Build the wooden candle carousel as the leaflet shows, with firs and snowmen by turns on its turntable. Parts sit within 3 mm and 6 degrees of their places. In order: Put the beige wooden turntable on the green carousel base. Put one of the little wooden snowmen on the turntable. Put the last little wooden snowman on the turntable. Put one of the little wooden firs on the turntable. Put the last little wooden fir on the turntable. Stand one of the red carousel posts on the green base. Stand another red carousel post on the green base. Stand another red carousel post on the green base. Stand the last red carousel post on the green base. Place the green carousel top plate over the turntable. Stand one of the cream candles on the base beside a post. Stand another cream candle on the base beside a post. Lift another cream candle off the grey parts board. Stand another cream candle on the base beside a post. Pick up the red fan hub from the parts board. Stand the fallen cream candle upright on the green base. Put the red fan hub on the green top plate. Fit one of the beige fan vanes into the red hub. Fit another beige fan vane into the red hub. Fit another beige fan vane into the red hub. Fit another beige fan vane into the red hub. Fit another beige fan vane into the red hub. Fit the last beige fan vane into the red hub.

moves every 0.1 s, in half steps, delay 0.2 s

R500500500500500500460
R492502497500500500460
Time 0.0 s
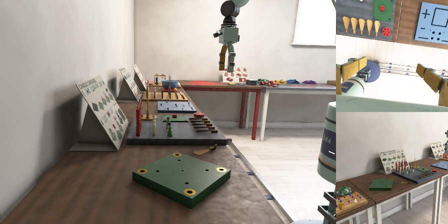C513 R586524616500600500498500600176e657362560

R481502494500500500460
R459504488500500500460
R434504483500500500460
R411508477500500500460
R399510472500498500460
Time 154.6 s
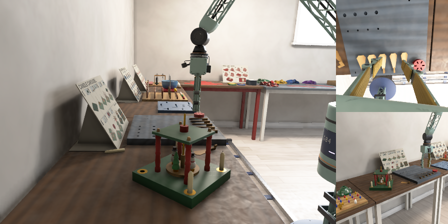C513 R541565572499600498512502599076e610387550

R527520602504484498500
R521528588504486500500
R519534570504490500500
R513542545504494500500
R504550520
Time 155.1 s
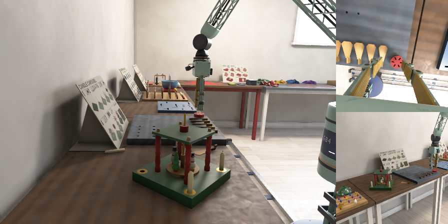C513 R548571596500600498497502600076e611392566

R500546502
R500534496
R498518498
R500506500
hold
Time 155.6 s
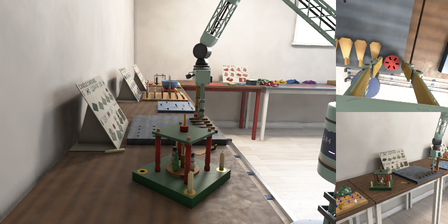C513 R549581599500600500496500600076e606398570

hold
hold
R500500500500500500475
hold
hold
hold
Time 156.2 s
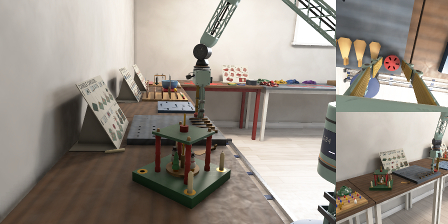C513 R549581599500600500496500600075e606398569

hold
hold
R500494500
R500482500500500500491
R500464498
R499450492
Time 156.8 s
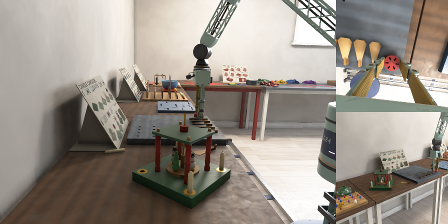C513 R549581599500600500496500600059e607398569

R495446474
R489448449500498500500
R484452425500496498500
R480456408500496498500
R478460400498496498500
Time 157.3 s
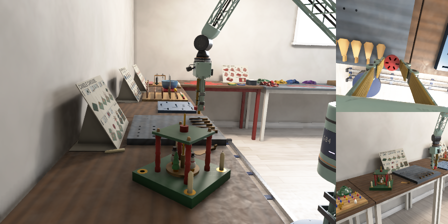C513 R547568591499600500495500600059e613388559

R479462396498494498500
R479464396496494500500
R479468396496494500500
R479468396496494498500
R479468396496494498500
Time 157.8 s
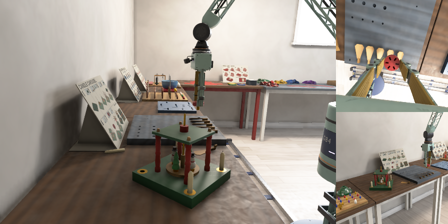C513 R542557564500600502490498600059e615381541

R477468396496494500500
R477468394496494500500
R477470394496494500500
R477472394496494498500
R479470394496494500500
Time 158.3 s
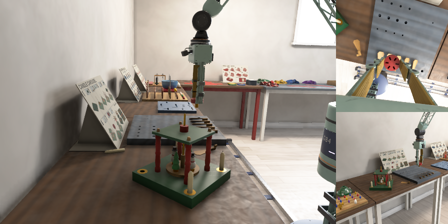C513 R536549536500600502485498599059e616378524

R477470394496492500500
R477470394496492500500
R477472394496494498500
R477474394496494500500
R477472394496494500500
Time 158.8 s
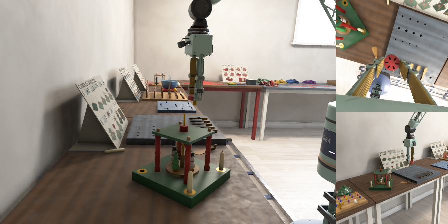C513 R530541508500600502479498598059e617377509

R477472394496494500500
R479474394496494500500
R479476394496494500500
R477476394496494500500
R477476394498494500500
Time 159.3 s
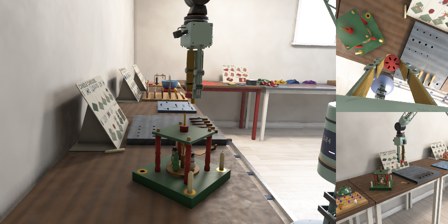C513 R524533479500600501474499596059e617378495

R477476394498494500500
R477478392498494500500
R477482394496496500500
R477486398496496500500
R480490408496496502500
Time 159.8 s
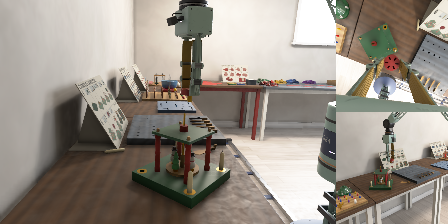C513 R519527454501600502469499595059e615382483

R482500421
R486512439
R492518463496498500500
R496522484
R500514498
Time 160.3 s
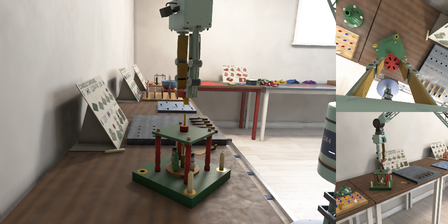C513 R514526430501600501467499594059e610390470

hold
hold
hold
R498502502500500502500
R498506502
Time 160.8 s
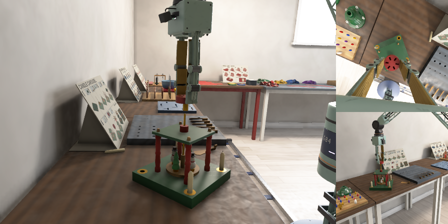C513 R514529429501600500466501594059e610391470

R500508502500500502500
R500512502500500502500
R500510502
R500510500
R500510500
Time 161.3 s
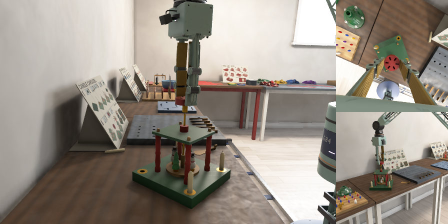C513 R514531429499600500466500594059e610391470

R500510500
R500510500
R500510500
R500510500
R500510500
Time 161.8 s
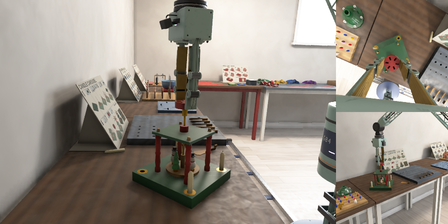C513 R514533429499600500466500594059e609391470

R500510500
R498512500
R500510500
R500510500
R500506500
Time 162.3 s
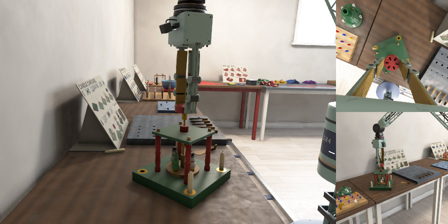C513 R513536429499600500466500594059e608393470

R500504500
R500500500
hold
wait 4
R500488500
R500474500
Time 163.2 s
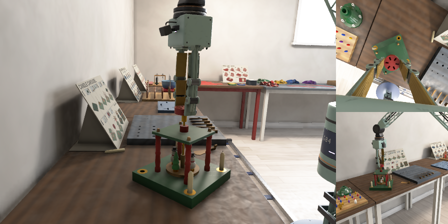C513 R513537429499600500466500594059e608393469

R502454500
R502448504
R504456524
R509474549500502498500
R514494577
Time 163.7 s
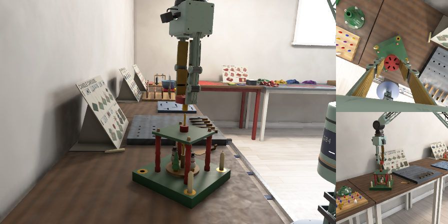C513 R514527431498600500466499594059e612388472

R520506596500504500500
R523512606500506500500
R523516610
R521520610504504498500
R521522608504506498500
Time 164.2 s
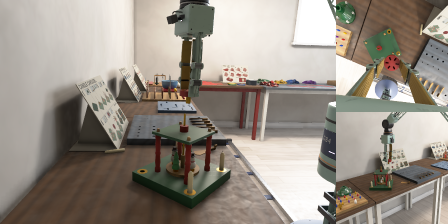C513 R519528453498600498469501595059e616382483

R523522608504506498500
R523522608504506500500
R521526608502506500500
R523526608504506498500
R523526610504506498500
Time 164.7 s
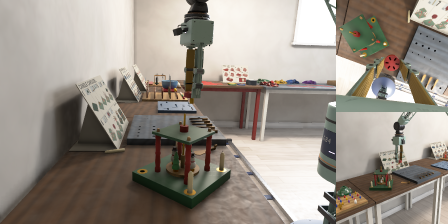C513 R525534482498600498474501597059e618377498

R523526608504506500500
R521526608504508500500
R521526608504508500500
R521528608504506500500
R523530606502506500500
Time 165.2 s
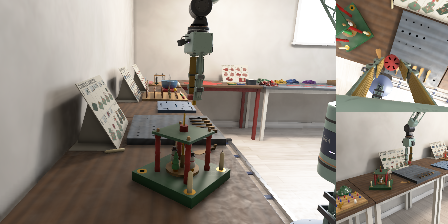C513 R531541511499600498480501598059e618376512

R521528606502508500500
R521528608504508500500
R521530608504506500500
R523532608504506500500
R523532608504506500500
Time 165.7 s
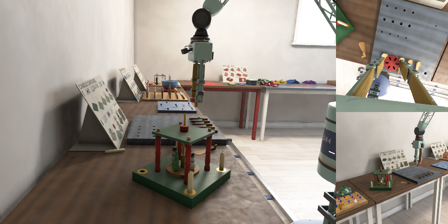C513 R537550543499600498486502599059e617378531

R523530606504506500500
R521532606504506500500
R519534607504506500500
R519536607
R521538604504504500500
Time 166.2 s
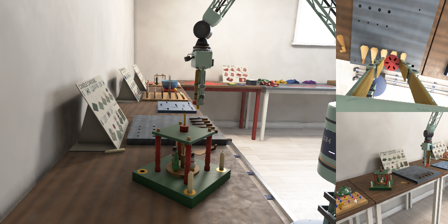C513 R543559572499600498492502600059e615383549

R520540596504504500500
R517542587504504500500
R513540567
R509538547
R502532524
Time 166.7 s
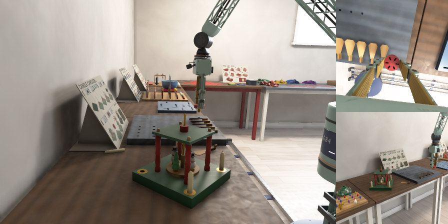C513 R548568594499600498495502600059e613389563

R501522508
R500512498
hold
hold
R498498500500502500500
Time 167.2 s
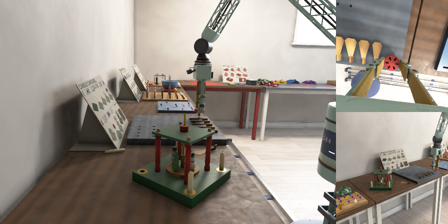C513 R549575599499600500495500600059e611394568

hold
hold
hold
R500504502
R500508502
R500510502500498502500
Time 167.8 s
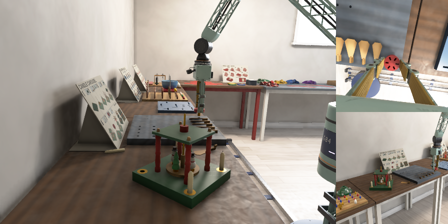C513 R549574599499600500496500600059e610394568

R500510500
R500510500
R500510500
R500510500
R500500500
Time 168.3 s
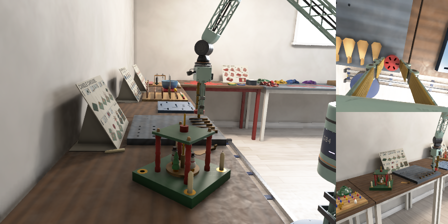C513 R549577599498600500495500600059e609395569

hold
hold
hold
hold
hold
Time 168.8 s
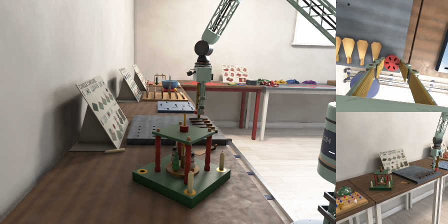C513 R549577599498600500495500600059e609395569

R500498500
R500496500
R500494500
R500496500502502498500
R500498498
hold
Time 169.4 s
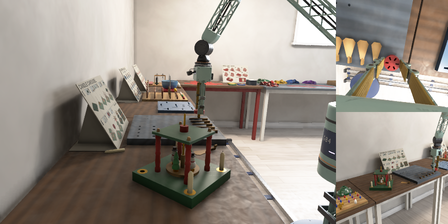C513 R549576599499600500496500600059e610395568

R500500500
R500504500
R500508500
R500510500
R500510500
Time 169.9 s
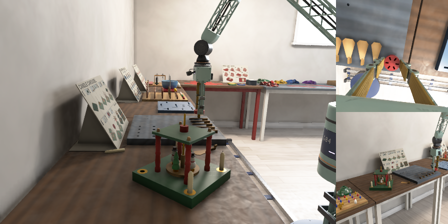C513 R549577599499600501496499600059e609395568

R500500500
hold
hold
hold
hold
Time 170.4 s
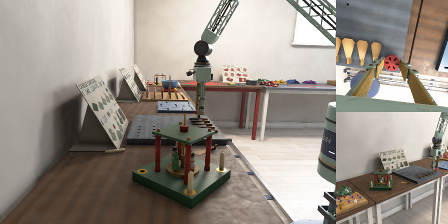C513 R549577599499600501496499600059e609395568

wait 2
R500498500
R500496500
hold
R500500502
R500504502
R500506500
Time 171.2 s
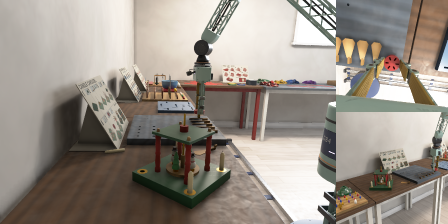C513 R549577599499600501496499600059e609395568

R500506500
R500500500
hold
hold
hold
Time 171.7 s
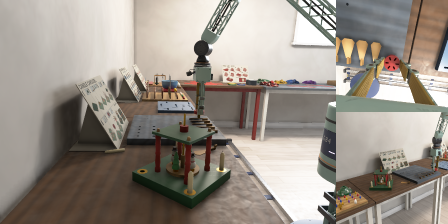C513 R549577599499600501496499600059e609395568

hold
hold
hold
R500502500
R500504500
R500508500
hold
R500506500
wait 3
R502506500
hold
R500506498
R498506498500500498500
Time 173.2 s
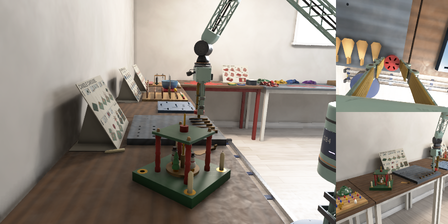C513 R549577599499600501496499600059e609395568

R496506498
R496506500
R496506502
R498506504
R502506504
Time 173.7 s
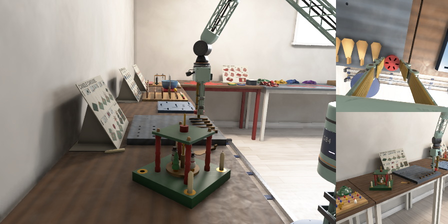C513 R549577599500600501496499600059e608396568

hold
R502506504
R504506504
R506506503
hold
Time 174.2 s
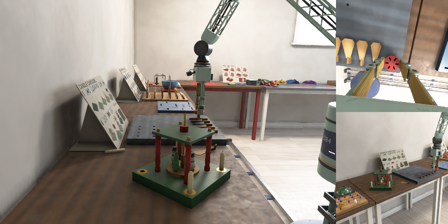C513 R549577599499600500496500600059e609395569

R498504500
R496506500
hold
R498508500
R500506500
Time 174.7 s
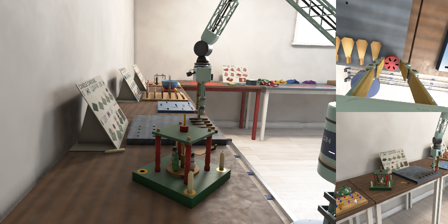C513 R549577599501600500496500600059e608396568

hold
R500506500
hold
hold
R498506498
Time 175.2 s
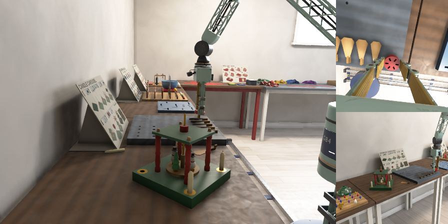C513 R550577599500600501496499600059e609395568

hold
R498506496
R495506494
hold
R494506497
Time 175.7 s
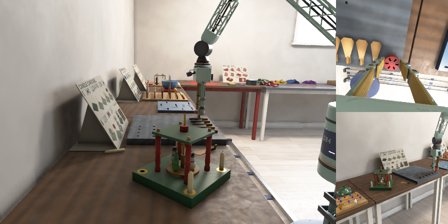C513 R549577599500600501496499600059e609395568

R493506495
R493506495
R496508496
R496508498
R498506498
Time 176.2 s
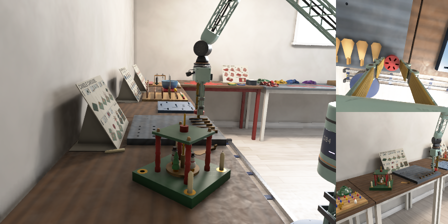C513 R548577598500600502496498600059e608395567

R500506500
R500506502
hold
R500506504
R501506506502500500500
